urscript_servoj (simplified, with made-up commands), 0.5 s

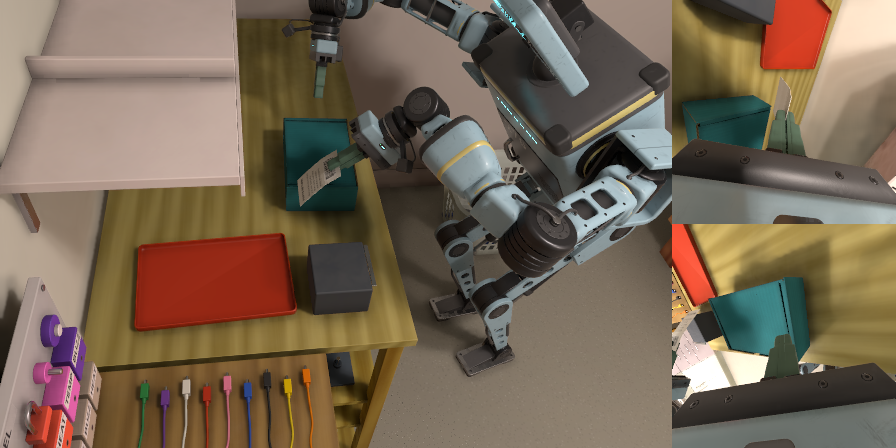R joints 137 62 -88 101 -69 74 -127, 556 -264 138, 21 46 -86, -17 -85 -49, 0. L joints 133 24 -82 105 -126 80 -20, 621 29 181, 74 -18 -64, 63 -14 76, 0. Torso joints 280. Base. Camera 960 790 936, -28 -60 -74, -94 33 9
right: servoj([2.3858, 1.0800, -1.5310, 1.7658, -1.2024, 1.2895, -2.2242])
right: rq_move(255)
left: servoj([2.3189, 0.4233, -1.4306, 1.8386, -2.2059, 1.3999, -0.3543])
left: rq_move(255)
set_torso([0.280])
set_base([0.000, 0.000, 0.0000])

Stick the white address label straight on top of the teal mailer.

right: servoj([2.3868, 1.0802, -1.5302, 1.7659, -1.2017, 1.2900, -2.2238])
left: servoj([2.3370, 0.1514, -1.4480, 1.7284, -2.2421, 1.4779, -0.2320])
set_base([0.000, 0.000, 0.0002])
